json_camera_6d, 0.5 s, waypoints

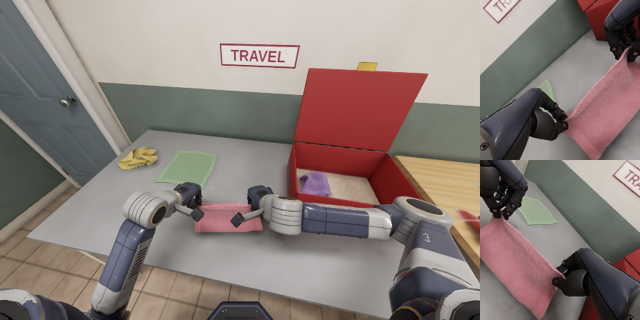R 49 171 572, -3 65 76, -26 -74 62, 0, tips 18 44 124, 23 56 127, 3 46 125, -13 47 122, -28 49 109. L -155 161 580, 4 65 76, -26 74 -62, 0, tips 16 -37 125, 22 -50 125, 8 -49 126, -13 -47 122, -28 -49 110. Base. Head 0 42. Camera 1406, 0 -74 -67
{"right": {"position": [0.049, 0.171, 0.572], "rotation": [-0.966, 0.175, -0.193, -0.258, -0.741, 0.620], "gripper": 0.000, "thumb": [0.018, 0.044, 0.124], "index": [0.023, 0.056, 0.127], "middle": [0.003, 0.046, 0.125], "ring": [-0.013, 0.047, 0.122], "little": [-0.028, 0.049, 0.109]}, "left": {"position": [-0.155, 0.161, 0.580], "rotation": [0.965, 0.170, -0.198, -0.257, 0.742, -0.619], "gripper": 0.000, "thumb": [0.016, -0.037, 0.125], "index": [0.022, -0.050, 0.125], "middle": [0.008, -0.049, 0.126], "ring": [-0.013, -0.047, 0.122], "little": [-0.028, -0.049, 0.110]}, "base": [0.000, 0.000, 0.000], "head": [0.001, 0.733]}

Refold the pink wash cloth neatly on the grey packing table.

{"right": {"position": [0.051, 0.175, 0.612], "rotation": [-0.966, 0.178, -0.190, -0.260, -0.671, 0.694], "gripper": 0.000, "thumb": [0.020, 0.078, 0.105], "index": [0.019, 0.032, 0.116], "middle": [0.005, 0.037, 0.120], "ring": [-0.013, 0.048, 0.122], "little": [-0.028, 0.049, 0.109]}, "left": {"position": [-0.153, 0.162, 0.624], "rotation": [0.966, 0.170, -0.196, -0.259, 0.673, -0.692], "gripper": 0.000, "thumb": [0.020, -0.074, 0.106], "index": [0.018, -0.029, 0.116], "middle": [0.005, -0.037, 0.120], "ring": [-0.013, -0.047, 0.122], "little": [-0.028, -0.050, 0.109]}, "base": [0.000, 0.000, 0.000], "head": [0.002, 0.733]}
